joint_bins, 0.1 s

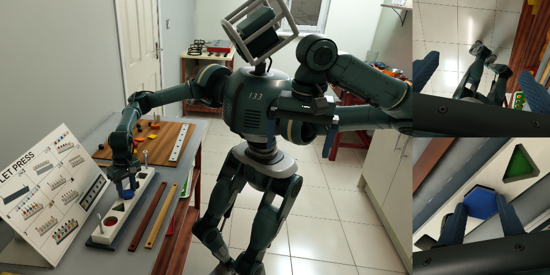R joints 72 37 -81 88 -103 87 -46, 505 -183 68, 0 1 -100, 99 10 0, 41. L joints 157 66 -120 104 -57 115 -111, 336 351 424, 0 0 -100, 50 -86 0, 110. Torso joints 393. Base. Camera 874 621 740, -61 -64 -47, -74 68 3

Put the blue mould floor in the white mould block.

127 129 127 130 126 127 129 72 128 128 128 128 128 128 128 255 128 128 128 128
